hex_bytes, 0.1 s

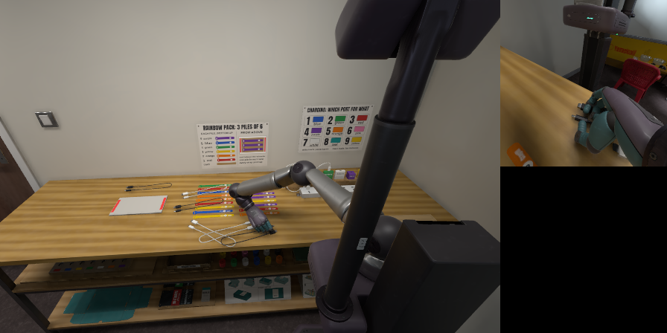R 91 819 786, 51 86 6, 34 -14 -93, 7, tips 18 31 106, 18 63 108, 6 43 74, -10 40 66, -21 39 60. Base. Camera 823, 0 52 85, 100 0 0

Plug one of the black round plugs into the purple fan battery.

8077C17FD869812799ED2800800800800800800800800800800800800800800800800800800
